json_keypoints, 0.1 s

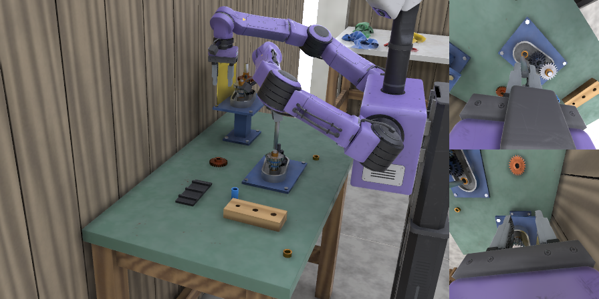R 609 -141 272, 0 0 -100, 99 10 0, 42. L 399 -84 193, -20 -10 -97, -46 89 0, 15. Base. Camera 96 1508 807, 26 -87 -42, -95 -30 2
{"right": {"points": [609.5, -141.6, 392.3, 578.6, -144.7, 272.3, 640.3, -138.3, 272.3]}, "left": {"points": [422.8, -71.8, 309.7, 391.0, -68.3, 192.8, 406.7, -99.0, 192.7]}, "base": [0.0, 0.0, 0.000]}

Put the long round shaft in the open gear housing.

{"right": {"points": [609.2, -140.2, 392.1, 578.3, -143.3, 272.1, 640.0, -136.9, 272.1]}, "left": {"points": [417.5, -68.5, 290.4, 385.2, -67.5, 173.9, 398.2, -94.0, 173.8]}}
